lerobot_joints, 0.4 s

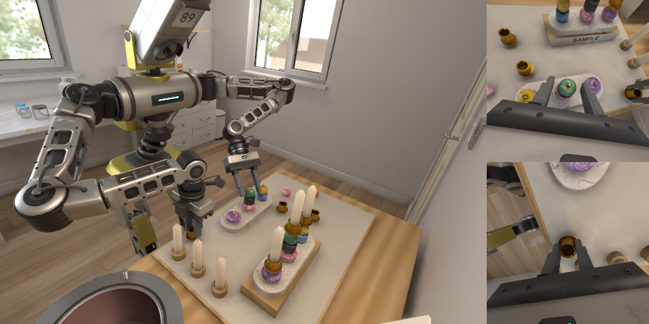R joints 59 39 -73 116 -113 97 -17, 367 -126 863, 0 0 -100, 100 -1 0, 28. L joints 94 39 -117 134 -151 66 93, 411 73 922, 63 -26 -73, -38 -93 0, 51. Torso joints 410. Base. Camera 782 -468 1372, -53 70 -47, 77 63 7
{"right_j1.pos": 59.1, "right_j2.pos": 38.8, "right_j3.pos": -73.0, "right_j4.pos": 116.2, "right_j5.pos": -112.7, "right_j6.pos": 97.0, "right_j7.pos": -17.4, "right_grip.pos": 25, "left_j1.pos": 94.4, "left_j2.pos": 39.4, "left_j3.pos": -116.5, "left_j4.pos": 134.5, "left_j5.pos": -151.0, "left_j6.pos": 65.6, "left_j7.pos": 92.7, "left_grip.pos": 46, "t1.pos": 409.6, "forward.pos": 0.0, "left.pos": 0.0, "turn_left.pos": 0.0}

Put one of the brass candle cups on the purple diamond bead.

{"right_j1.pos": 59.2, "right_j2.pos": 38.7, "right_j3.pos": -73.1, "right_j4.pos": 116.1, "right_j5.pos": -112.8, "right_j6.pos": 97.1, "right_j7.pos": -17.5, "right_grip.pos": 0, "left_j1.pos": 97.3, "left_j2.pos": 40.6, "left_j3.pos": -114.8, "left_j4.pos": 136.0, "left_j5.pos": -146.8, "left_j6.pos": 65.6, "left_j7.pos": 90.7, "left_grip.pos": 46, "t1.pos": 409.6, "forward.pos": 0.0, "left.pos": 0.0, "turn_left.pos": 0.0}
